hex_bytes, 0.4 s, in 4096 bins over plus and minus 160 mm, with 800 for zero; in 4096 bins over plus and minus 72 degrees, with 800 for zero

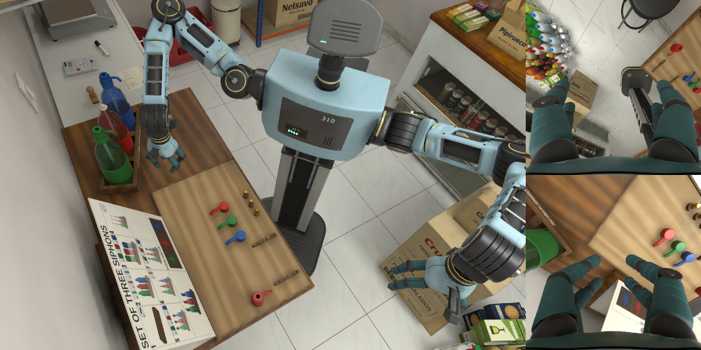R -244 933 631, -1 100 1, 94 1 -35, 33, tips 18 -24 131, 19 24 131, -19 24 131, -19 -24 131. L 391 721 191, 0 100 0, -94 0 35, 112, tips 19 66 131, 19 -66 131, -19 -66 131, -19 66 131. Base. Camera 1165, 5 84 54, 100 -7 0

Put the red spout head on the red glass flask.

584B909877FB805625B5F800800800800800800800800800800800800800800800800800800000800800800800800800800800800800800800800800800
